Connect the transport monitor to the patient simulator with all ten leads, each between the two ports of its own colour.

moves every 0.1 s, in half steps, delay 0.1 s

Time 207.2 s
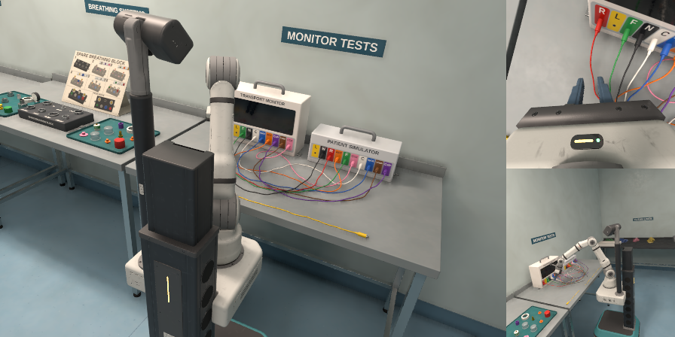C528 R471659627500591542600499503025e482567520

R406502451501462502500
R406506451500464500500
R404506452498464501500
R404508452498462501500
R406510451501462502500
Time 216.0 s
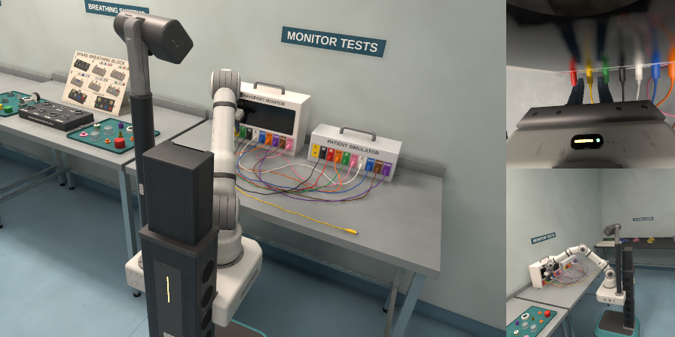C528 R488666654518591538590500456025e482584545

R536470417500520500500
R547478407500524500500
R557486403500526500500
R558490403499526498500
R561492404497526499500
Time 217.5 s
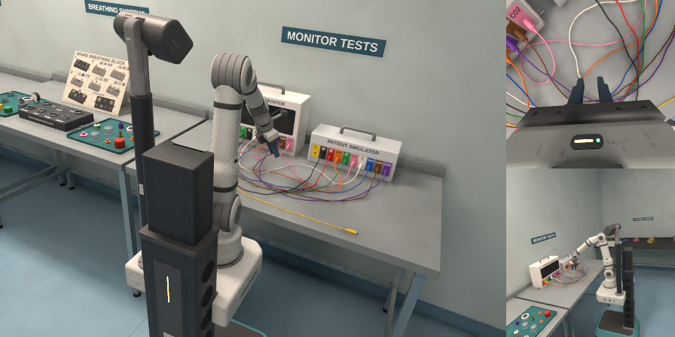C528 R534659579538591518541501409025e489560493

R564504407500526500500
R564506407499526498500
R565506409497526499500
R565508409498526501500
R564508407500526500500
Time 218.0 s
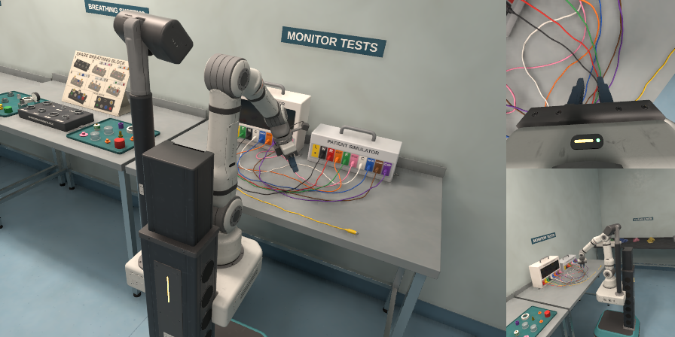C528 R552661554541591508518500402025e487559482

R564508407499526498500
R567510409497526499500
R567512409497526499500
R567512409499526498500
R565512409499526498500
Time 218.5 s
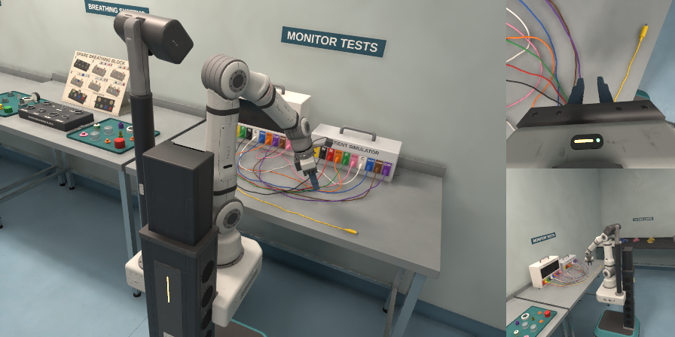C528 R569664529542591498494500400025e486559480

R565516409498526501500
R565520411498526501500
R565522411499526498500
R562524419499524498500
R552526428498522501500
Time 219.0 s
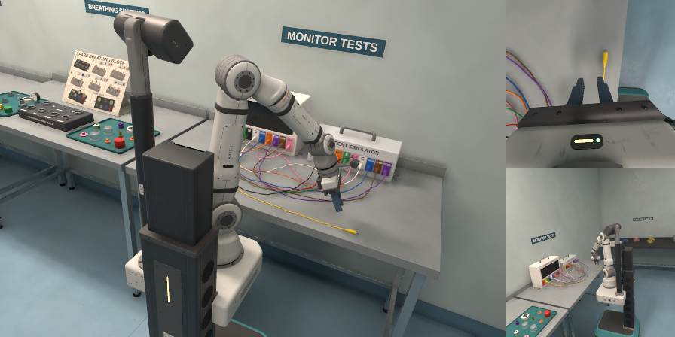C528 R586669504540591488470501405025e494559483

R539530447498518501500
R527530466499512498500
R514520485499506498500
R504506494
hold
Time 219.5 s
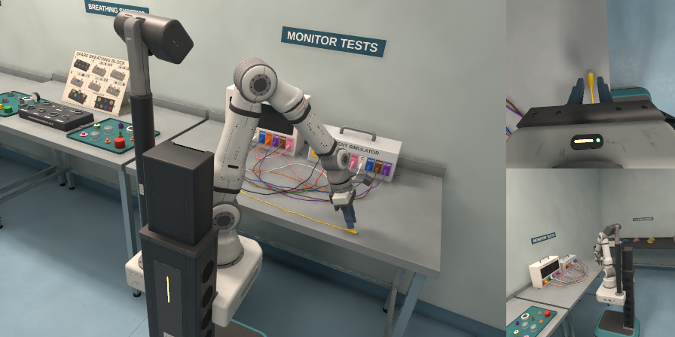C528 R594676494538591483459500409025e505561485

hold
R504516501
R506530498500502500500
R504532499
R500522500
R500514500
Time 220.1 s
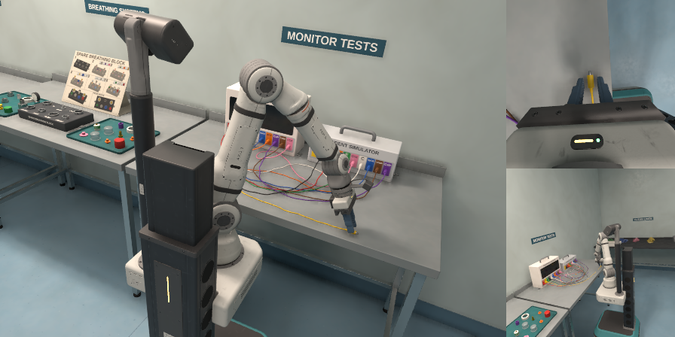C528 R594681494538591482458500409025e509562486

R500508500
R500504500
hold
hold
R500502500500500500475
hold
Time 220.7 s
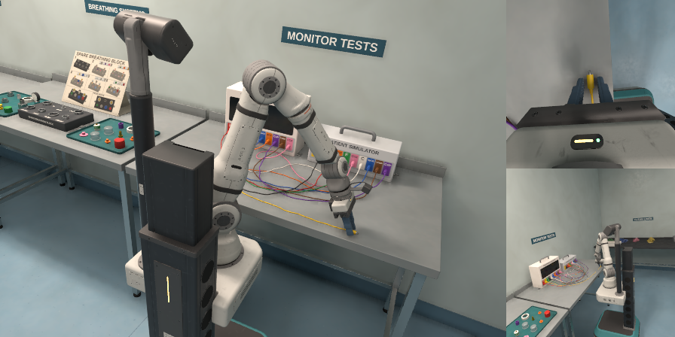C528 R594683494538591482458500409025e511562486

hold
hold
hold
hold
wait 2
R498478507500490500500
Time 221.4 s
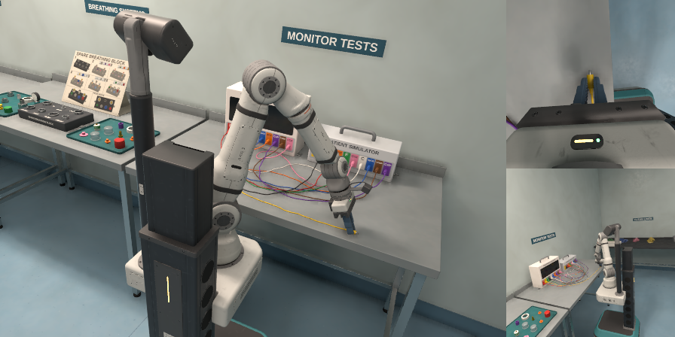C528 R594683494538591483458500409011e511562486

R496456520500478500500
R489442544500470500500
R486444566500464500500
R481452584500462500500
R476462594500462500500
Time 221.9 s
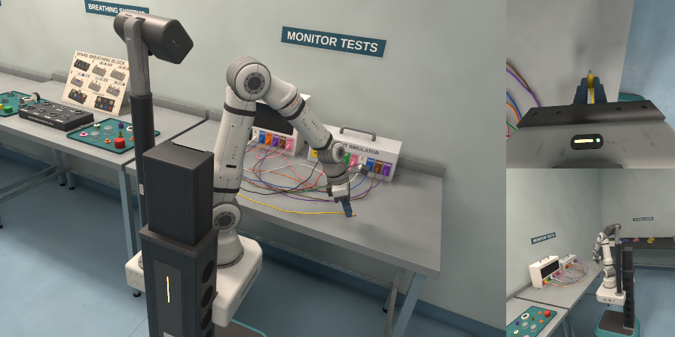C528 R592670505542590492481500402011e500560484

R477470602501462502500
R478476604501462502500
R476482605503462501500
R476488607502462499500
R476492607502462499500
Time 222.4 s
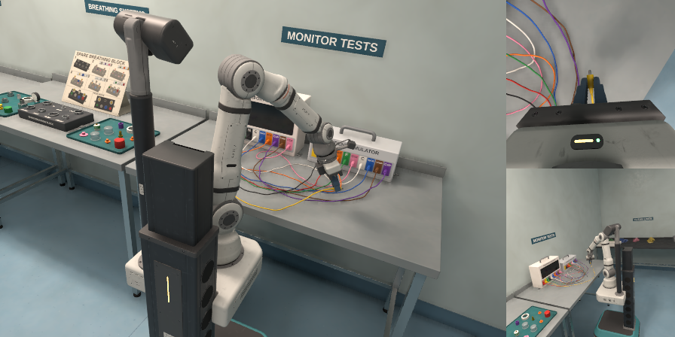C528 R585663533542591507517500401011e496560486

R479494608501462502500
R478496606501462502500
R479500608502462499500
R479504608502462499500
R481506607503462501500
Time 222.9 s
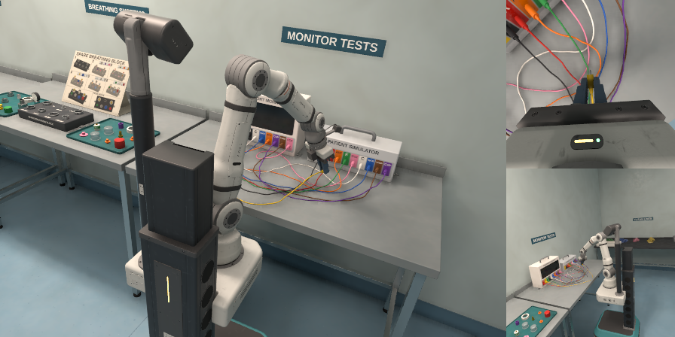C528 R579662562537591521550499414011e500561493

R483508609501460502500
R485512608500460500500
R489516607502462499500
R492520604503464501500
R498524595503464501500
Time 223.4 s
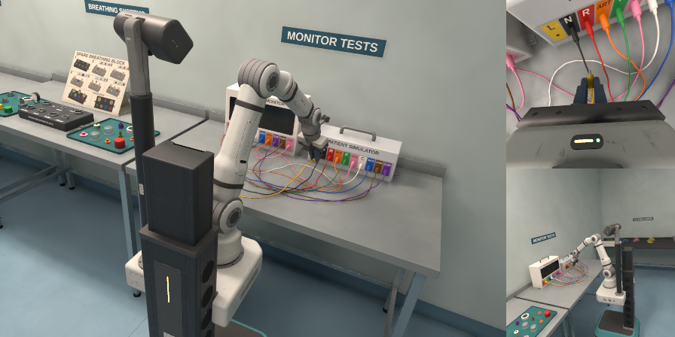C528 R574665591527591533578500437011e508565507

R503528585500468500500
R507526565500476500500
R509522547502482499500
R506512523502490499500
R503504508
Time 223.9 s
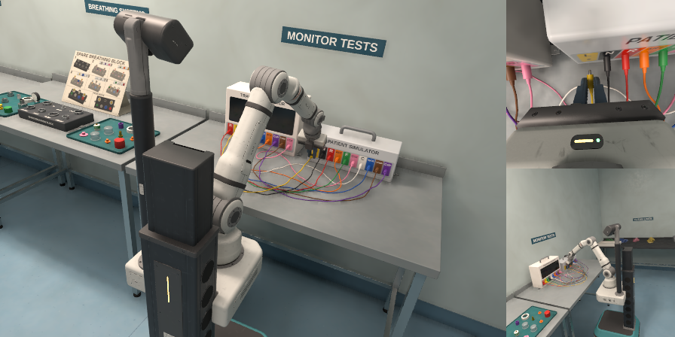C528 R575671609518591538590500457011e516573521

hold
hold
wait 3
R501500497
hold
hold
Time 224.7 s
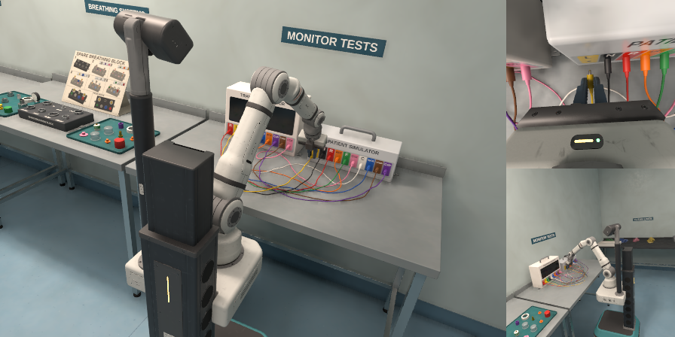C528 R576671609518591538591500458011e517574521

hold
R505498509
R511498520
R511500520
R507500515
R506498511
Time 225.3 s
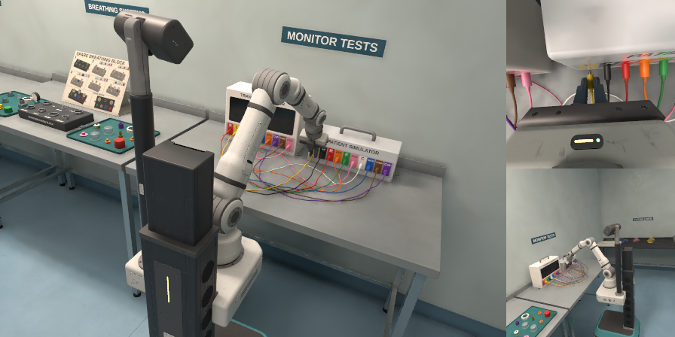C528 R577671612518591538591500458011e518575523

R506500511
R508500512
R509500514
R509500516
R510500518
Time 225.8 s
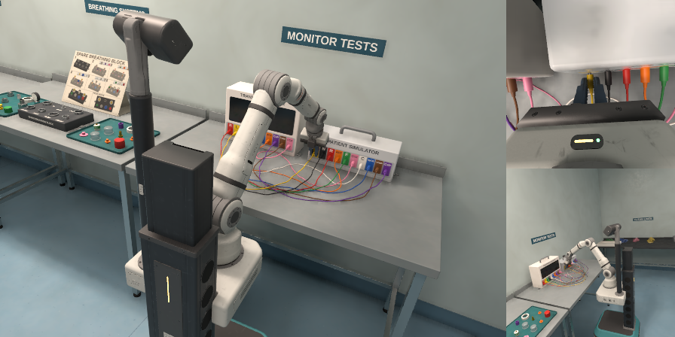C528 R578671614517591538591500458011e519577525

R509500514
hold
R504500505
R501500497
R501500496
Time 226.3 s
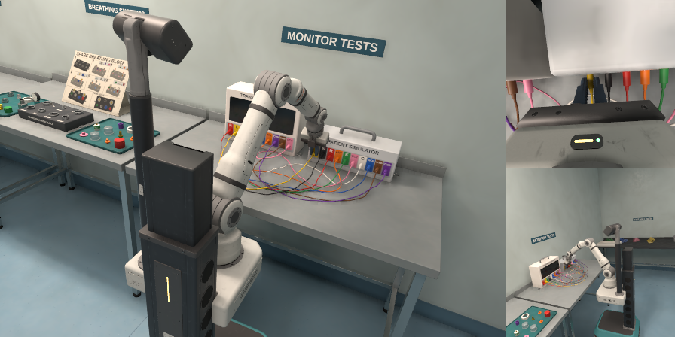C528 R578671615517591537591500458011e520577526

hold
hold
R500500500500500500500
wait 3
R500500500500500500514
hold
hold
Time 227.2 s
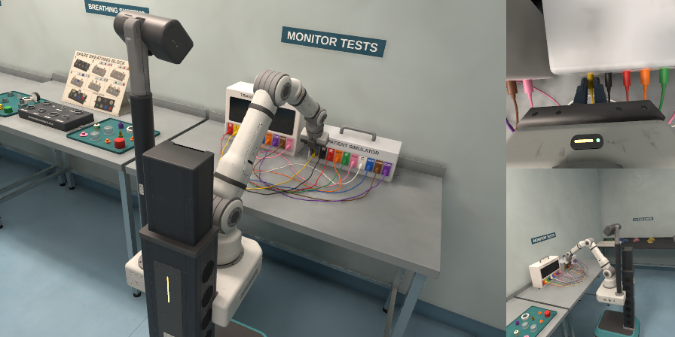C528 R578671615518590539591500458011e519577525

hold
R499498498
hold
R499492496
R496474489
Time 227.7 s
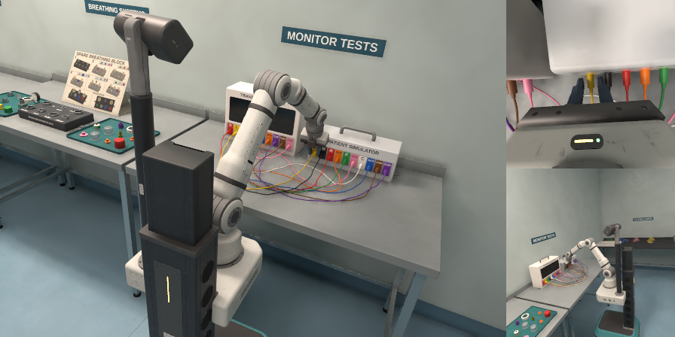C528 R578671615518590539591500458025e519577525

R491456480
R485446467
R480442458500500500512
R476438447
R474436441498500501524
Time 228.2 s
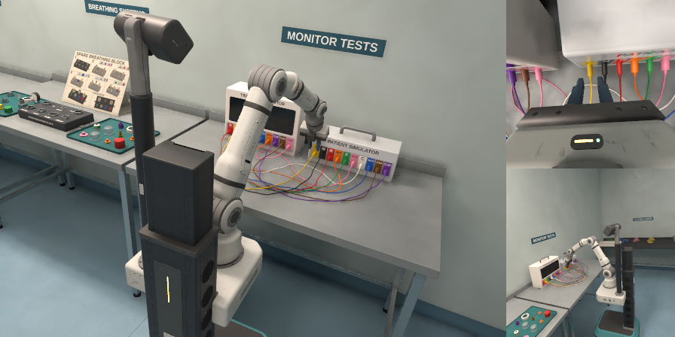C528 R575660608518590539591500458025e514571517

R471438438
R471442438500500500523
R472448440
R474456447498500501514
R481466460
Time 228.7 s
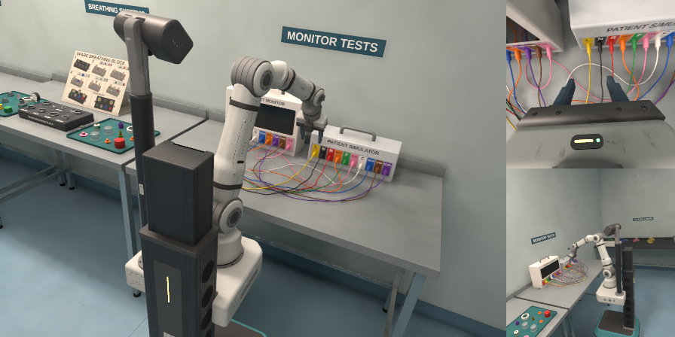C528 R568644591518590539591500458061e502562500

R487478473
R496488487
R499498496
hold
hold
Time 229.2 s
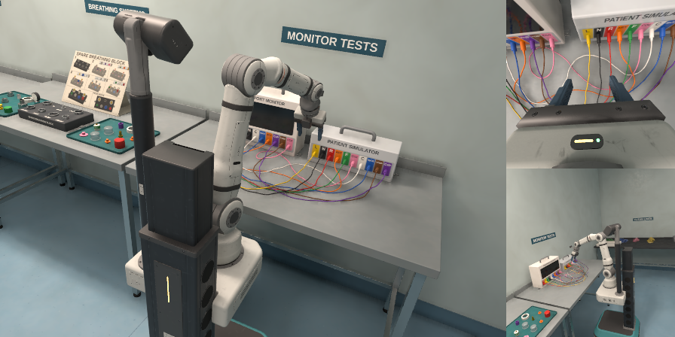C528 R565639585518591538591500458070e498561494

hold
hold
hold
hold
hold
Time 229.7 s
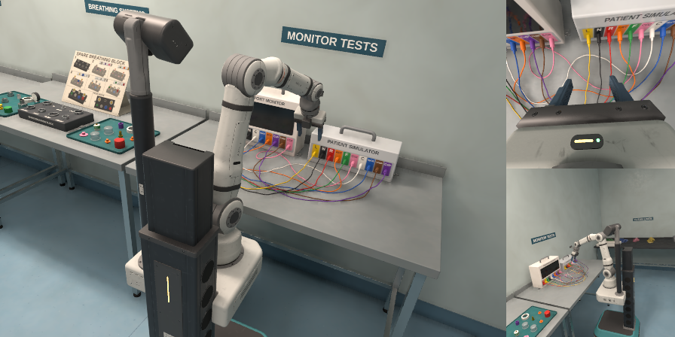C528 R564639585518591538591500458070e498561494

hold
hold
hold
hold
hold
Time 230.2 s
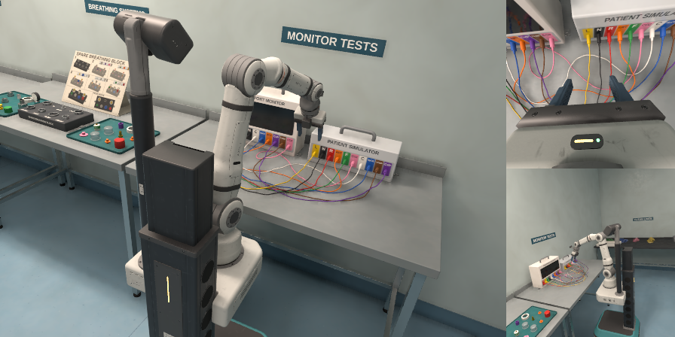C528 R564639585518591538591500458070e498561494

done
